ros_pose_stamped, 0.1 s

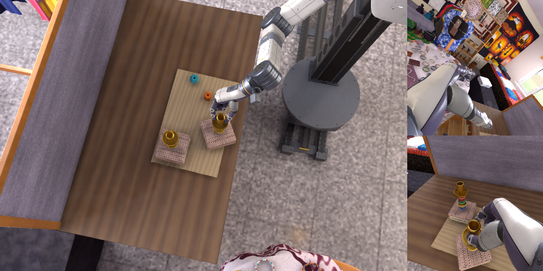R 548 -543 206, 55 -3 -83, -6 -100 0, 11, tips 15 29 124, 15 66 125, 6 45 63, -10 42 56, -22 42 51. L 586 18 552, 25 -95 -20, -97 -26 -2, 96, tips 15 12 123, 21 -106 124, 4 -106 125, -13 -107 122, -28 -104 102. Camera 947 -542 1409, -26 -4 -96, -20 98 2
right_pose: {position: {x: 0.5482, y: -0.5427, z: 0.2061}, orientation: {x: 0.957, y: -0.030, z: 0.288, w: 0.009}}
right_gripper: {position: 0.0110}
right_thumb: {thumb_x: 0.0151, thumb_y: 0.0294, thumb_z: 0.1239}
right_index: {index_x: 0.0148, index_y: 0.0663, index_z: 0.1248}
right_middle: {middle_x: 0.0063, middle_y: 0.0445, middle_z: 0.0629}
right_ring: {ring_x: -0.0104, ring_y: 0.0422, ring_z: 0.0561}
right_little: {little_x: -0.0218, little_y: 0.0416, little_z: 0.0514}
left_pose: {position: {x: 0.5860, y: 0.0181, z: 0.5519}, orientation: {x: 0.611, y: -0.477, z: 0.504, w: 0.381}}
left_gripper: {position: 0.0960}
left_thumb: {thumb_x: 0.0150, thumb_y: 0.0120, thumb_z: 0.1231}
left_index: {index_x: 0.0211, index_y: -0.1056, index_z: 0.1242}
left_middle: {middle_x: 0.0040, middle_y: -0.1062, middle_z: 0.1253}
left_ring: {ring_x: -0.0126, ring_y: -0.1069, ring_z: 0.1215}
left_little: {little_x: -0.0281, little_y: -0.1044, little_z: 0.1022}

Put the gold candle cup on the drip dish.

right_pose: {position: {x: 0.5477, y: -0.5418, z: 0.2051}, orientation: {x: 0.957, y: -0.030, z: 0.288, w: 0.009}}
right_gripper: {position: 0.0000}
right_thumb: {thumb_x: 0.0174, thumb_y: 0.0498, thumb_z: 0.1172}
right_index: {index_x: 0.0181, index_y: 0.0465, index_z: 0.1180}
right_middle: {middle_x: 0.0063, middle_y: 0.0440, middle_z: 0.0636}
right_ring: {ring_x: -0.0106, ring_y: 0.0424, ring_z: 0.0557}
right_little: {little_x: -0.0212, little_y: 0.0411, little_z: 0.0519}
left_pose: {position: {x: 0.5859, y: 0.0183, z: 0.5516}, orientation: {x: 0.611, y: -0.477, z: 0.504, w: 0.381}}
